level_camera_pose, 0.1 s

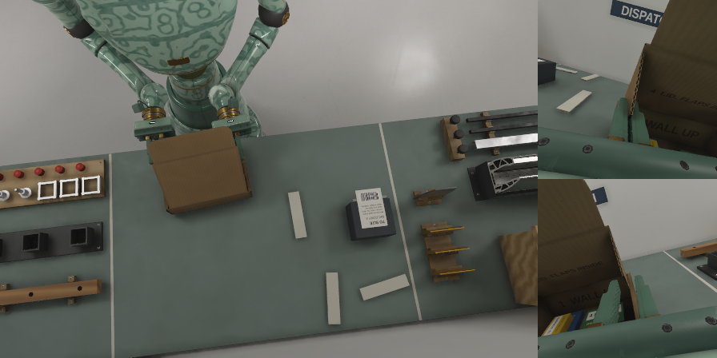R -332 1042 326, 14 0 -99, -99 2 -14, 22. L -91 1042 333, 25 -3 -97, -97 -3 -25, 2. Base. Camera 1160, 0 97 25, 100 0 0
R417760331514500401401502486022 L477761333525497403403497475002 B500500500

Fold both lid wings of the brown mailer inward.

R410754333523509403404485476030 L477761333525498403403496475000
